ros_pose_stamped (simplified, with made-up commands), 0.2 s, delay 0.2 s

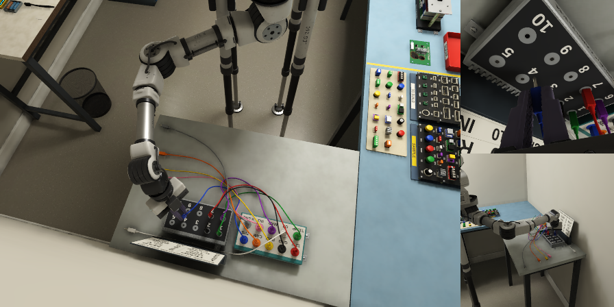R 807 -242 88, 31 29 -91, -77 63 -6, 11. Base. Camera 967 -36 952, -39 -7 -92, -6 100 -5
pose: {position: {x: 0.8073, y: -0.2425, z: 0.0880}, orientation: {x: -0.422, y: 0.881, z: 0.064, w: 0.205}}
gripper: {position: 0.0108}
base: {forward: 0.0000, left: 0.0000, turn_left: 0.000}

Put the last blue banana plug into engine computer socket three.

pose: {position: {x: 0.8326, y: -0.2130, z: 0.0777}, orientation: {x: -0.369, y: 0.876, z: 0.122, w: 0.286}}
gripper: {position: 0.0000}
